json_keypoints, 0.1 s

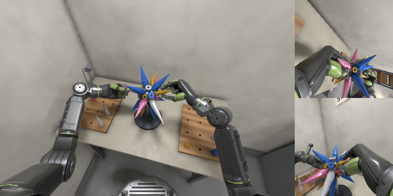R 456 -69 999, 29 80 -52, 85 3 52, 6, tips 15 31 124, 16 60 125, 7 45 63, -10 43 56, -22 42 51. L 515 76 950, -25 -95 17, -70 30 65, 11, tips 15 -29 124, 15 -65 125, 7 -45 63, -10 -42 56, -22 -42 51. Base. Head 0 52. Camera 97 0 1417, 61 0 -79, 0 -100 0
{"right": {"points": [421.1, -165.4, 1061.5, 444.7, -69.4, 992.3, 466.9, -68.6, 1005.8], "thumb": [14.9, 31.4, 124.3], "index": [15.7, 59.9, 125.2], "middle": [6.8, 45.0, 62.7], "ring": [-9.7, 43.2, 55.6], "little": [-21.9, 42.0, 50.7]}, "left": {"points": [544.9, 190.0, 929.0, 504.3, 80.2, 959.5, 525.6, 71.0, 939.7], "thumb": [15.2, -29.5, 123.7], "index": [15.0, -65.4, 124.8], "middle": [6.7, -44.7, 62.7], "ring": [-10.3, -42.2, 56.4], "little": [-22.0, -42.2, 51.1]}, "base": [0.0, 0.0, 0.000], "head": [0.000, 0.907]}

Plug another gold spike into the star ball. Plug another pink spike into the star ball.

{"right": {"points": [423.0, -160.2, 1058.4, 449.3, -64.1, 990.8, 466.4, -63.5, 1001.2], "thumb": [16.4, 43.4, 121.1], "index": [17.5, 48.5, 121.5], "ring": [-9.8, 43.4, 55.6], "little": [-21.2, 41.1, 51.2]}, "left": {"points": [542.9, 184.1, 928.7, 506.0, 72.8, 956.0, 520.0, 66.8, 943.0], "thumb": [16.3, -39.8, 121.0], "index": [17.3, -55.2, 122.1], "middle": [6.7, -44.8, 62.7], "ring": [-10.5, -42.3, 56.3], "little": [-21.4, -41.4, 51.6]}, "head": [0.000, 0.909]}
